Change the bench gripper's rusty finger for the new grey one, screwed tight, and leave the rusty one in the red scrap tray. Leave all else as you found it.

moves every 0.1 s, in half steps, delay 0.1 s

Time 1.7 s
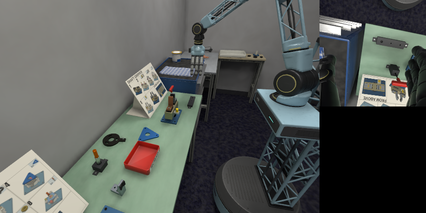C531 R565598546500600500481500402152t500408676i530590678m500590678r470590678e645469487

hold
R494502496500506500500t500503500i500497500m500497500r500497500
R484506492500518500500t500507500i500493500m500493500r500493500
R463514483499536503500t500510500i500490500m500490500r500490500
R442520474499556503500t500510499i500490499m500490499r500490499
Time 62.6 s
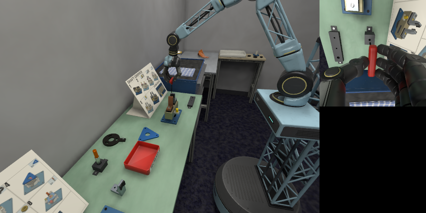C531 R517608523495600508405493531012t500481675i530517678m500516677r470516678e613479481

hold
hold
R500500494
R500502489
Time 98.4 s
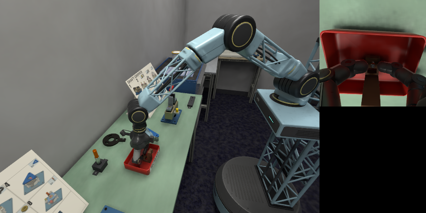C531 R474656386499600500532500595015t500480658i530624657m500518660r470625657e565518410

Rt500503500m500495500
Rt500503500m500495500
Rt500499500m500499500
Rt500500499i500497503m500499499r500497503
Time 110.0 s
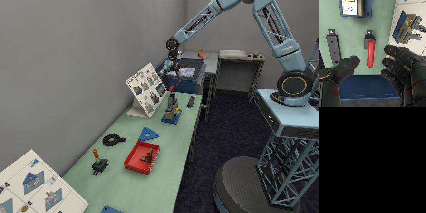C531 R516614521495600508405493531047t500461676i530532678m500531678r470531678e610481484

Rt500501500i500499500m500499500r500499500
R500508500t500504501i500496501m500496500r500495500
R502516499500502500500t500507501i500496501m500495500r500495500
R502530499t500505500i500495500
R502538499499502498500t500506500i500496500
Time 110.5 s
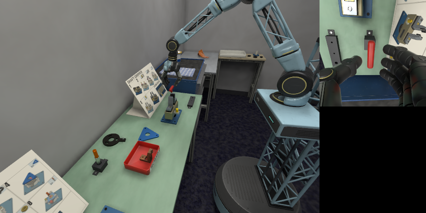C531 R516616521495600508405493531038t500466676i530529678m500527678r470527678e610481484

R501538502t500504499r500498500
R499526503t500507498i500496499m500496499r500496499
R500514500t500502500i500499500m500499500r500499500
Ri500501500m500501500r500501500
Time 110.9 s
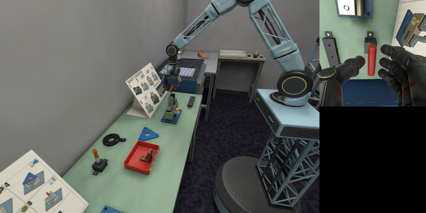C531 R516623521496600508406494532029t500472675i530524678m500524678r470524678e606484486

R500500500i500501500
hold
Rt500501500
hold
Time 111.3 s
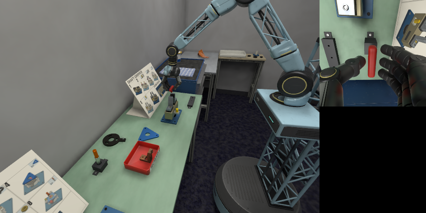C531 R516624521496600508406494532029t500473676i530524678m500525678r470524678e606484486

Rt500502500i500498500m500498500r500498500
Rt500505500i500495500m500496500r500495500
Rt500505500m500496500
Rt500505500i500495500m500496500r500495500
Rt500505500i500495500m500496500r500495500
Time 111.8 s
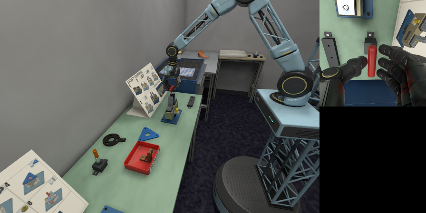C531 R516624521496600508406494532020t500478676i530519678m500521678r470520678e606484486

Rt500505500i500495500m500496500r500495500
Rt500500499i500499500m500495500r500499500
Rt500499500i500501500m500495500r500501500
R500498500t500504499i500498499m500500499r500498499
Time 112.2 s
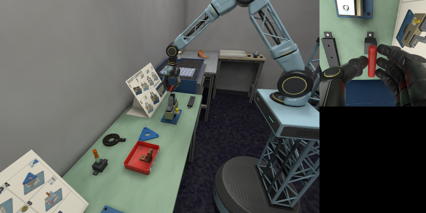C531 R516624521496600508406494532016t500478676i530518678m500517678r470518678e606484486

R500492500t500514495i500493498m500497498r500493498
R500482500t500522491i500489496m500492496r500489496
R500462500t500525489i500487495m500488496r500487495
R500446500t500523489
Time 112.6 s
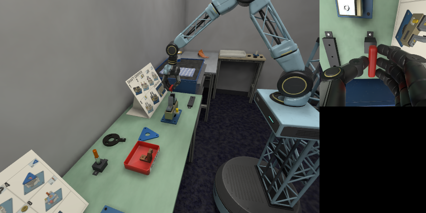C531 R516620521496600508405494532012t500481675i530517678m500517678r470517678e608483485

R500432500r500486495
R502432499t500522490i500487495
R500446500
R500466500e515492500
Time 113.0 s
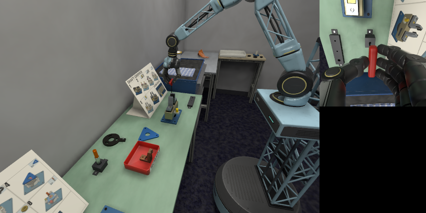C531 R516607521496600508406493532012t500481675i530517678m500517678r470517678e613479482

R500486500
hold
hold
R499492492500490500500
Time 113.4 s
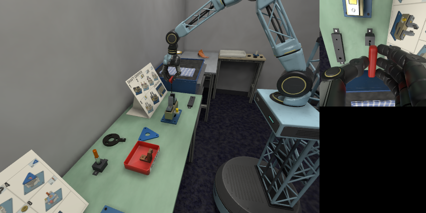C531 R516605521496600508406494532012t500481675i530517678m500517678r470517678e614478482

R499480481500478500500
R496464465500460500500
R495450450500444500500
R494438438500428500500
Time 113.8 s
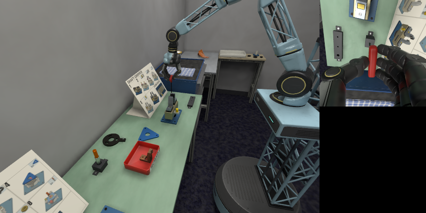C531 R515599514494600507400494506012t500481675i530517678m500517678r470517678e618476481

R493428429500418500500
R493426425500416500500
R491428424499416498500
R492438421497414499500
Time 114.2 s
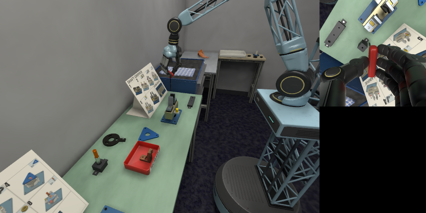C531 R514584499491600503414494449012t500481675i530517678m500517678r470517678e625471477

R490450418497414499500
R489470409499414498500e505500507
R487488404499414498500e495506513
R488506401497414499500e487512516
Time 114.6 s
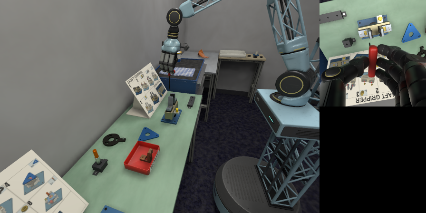C531 R512576483492600498453494412012t500481675i530517678m500517678r470517678e628470477

R490516407498416501500e479516517
R492524421500416500500
R492534443499414498500
R493544468497414499500
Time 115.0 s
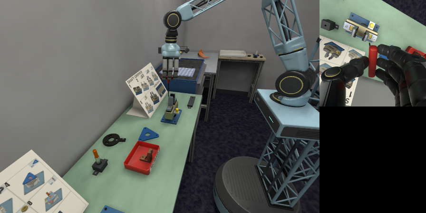C531 R510581464496600493521494402012t500481675i530517678m500517678r470517678e622474482

R497548486498416501500
R498546496498424501500
R499540498500434500500
R499530498500452500500
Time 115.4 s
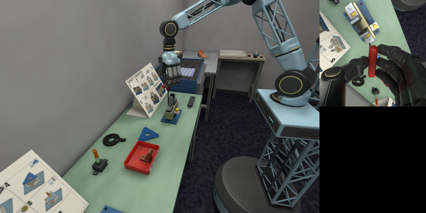C531 R510590462500600491565493425012t500481675i530517678m500517678r470517678e617480490

R502518499500468500500
R502508499
R500504500500496500500
hold
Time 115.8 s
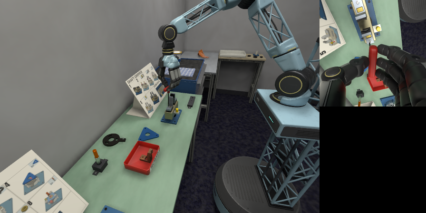C531 R510593462502600491579493439012t500481675i530517678m500517678r470517678e614484494

R500498500
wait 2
R503500503
R506502504
R506502504
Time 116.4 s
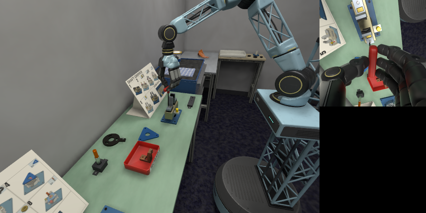C531 R510593462502600491579493439012t500481675i530517678m500517678r470517678e614484495

R504502500
R502504499
R502506499
R500508500
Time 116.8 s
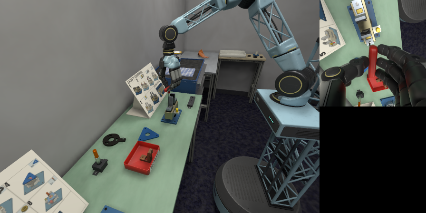C531 R511594462502600491579493439012t500481675i530517678m500517678r470517678e615484495

R500508500
R500506500
Rt500521491i500486495
hold
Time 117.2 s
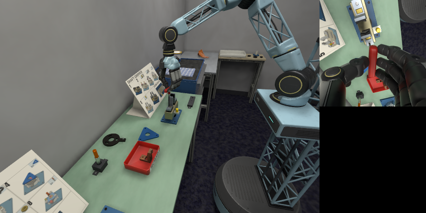C531 R511595462502600491579493439012t500481675i530517678m500517678r470517678e614484495

hold
R500502500500522500500
R501502497500546500500
R500502496500572500500e512476467
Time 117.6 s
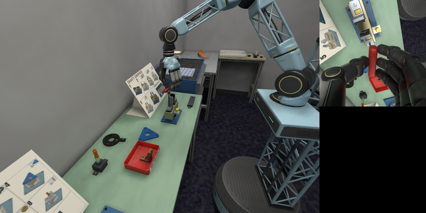C531 R511596462501600491569493428012t500481676i530516678m500517678r470517678e615483493

R501502497500588500500
R501502497500596500500
R500500496500596500500
R498500494500594500500
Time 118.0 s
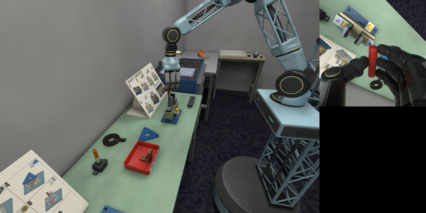C531 R511596461495600492510493401012t500481676i530516678m500517678r470517678e617477483

R497500497500590500500
R498500496501588502500
R498500496501588502500
R497500497500588500500
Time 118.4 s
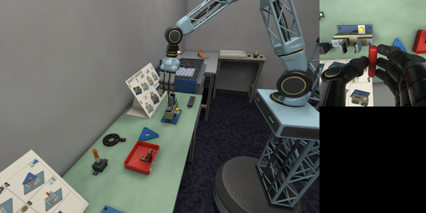C531 R510596461492600496455493411012t500481676i530516678m500517678r470517678e618473474

R496500500500586500500
R496500500500586500500
R497500499500586500500
R496500500500586500500e491498471
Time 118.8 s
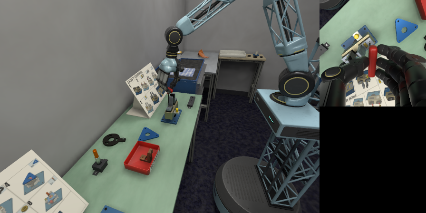C531 R509596461492600502408493461012t500481676i530516678m500517678r470517678e617471464

R496500502500586500500
R496500502502586499500
R498500501502586499500
R498500501500588500500
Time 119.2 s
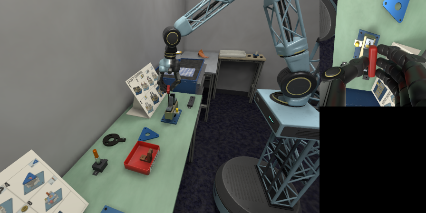C531 R509596461495600507401494515012t500481676i530516678m500517678r470517678e615471459

R499500503501590502500
R497500503501590502500
R499500503500590500500
R500500504500590500500
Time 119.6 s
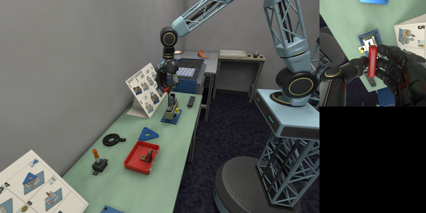C531 R509596462499600509430493571012t500481676i530516678m500517678r470517678e612472454

R500500504500592500500e482508488
R501500502500594500500
R500500504500596500500
R500500504500596500500
